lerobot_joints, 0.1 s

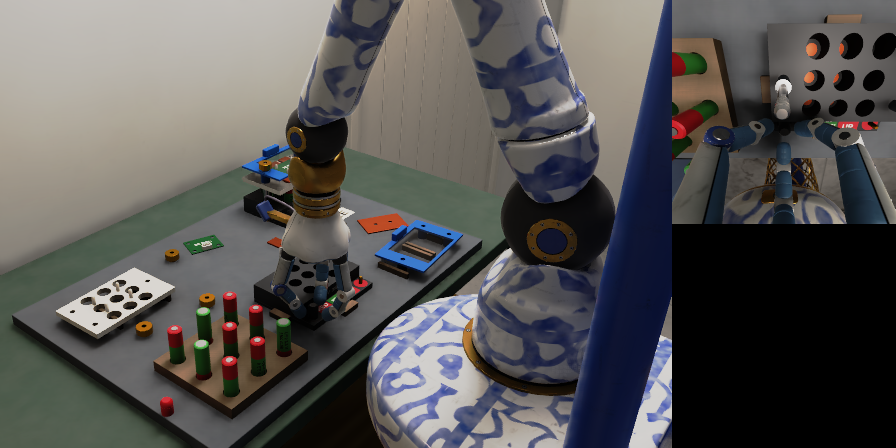R joints -17 18 -13 140 10 23 116, 354 30 51, 0 0 -100, -51 -86 0, 26, tips 0 -22 146, 18 12 145, -18 10 146. Torso joints 516. Base. Camera -161 666 630, 53 -70 -48, -79 -61 2
{"j1.pos": -17.5, "j2.pos": 17.9, "j3.pos": -12.9, "j4.pos": 139.5, "j5.pos": 10.5, "j6.pos": 23.4, "j7.pos": 116.0, "grip.pos": 18, "thumb_x.pos": 0.0, "thumb_y.pos": -21.8, "thumb_z.pos": 146.3, "index_x.pos": 17.5, "index_y.pos": 12.1, "index_z.pos": 145.4, "middle_x.pos": -17.5, "middle_y.pos": 9.8, "middle_z.pos": 146.2, "t1.pos": 515.8, "forward.pos": 0.0, "left.pos": 0.0, "turn_left.pos": 0.0}

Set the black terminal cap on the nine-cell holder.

{"j1.pos": -18.0, "j2.pos": 16.8, "j3.pos": -13.4, "j4.pos": 139.5, "j5.pos": 9.9, "j6.pos": 24.5, "j7.pos": 116.5, "grip.pos": 21, "thumb_x.pos": 0.0, "thumb_y.pos": -21.1, "thumb_z.pos": 146.8, "index_x.pos": 23.6, "index_y.pos": 12.9, "index_z.pos": 147.1, "middle_x.pos": -18.2, "middle_y.pos": 10.4, "middle_z.pos": 146.3, "t1.pos": 515.8, "forward.pos": -0.1, "left.pos": 0.0, "turn_left.pos": 0.0}
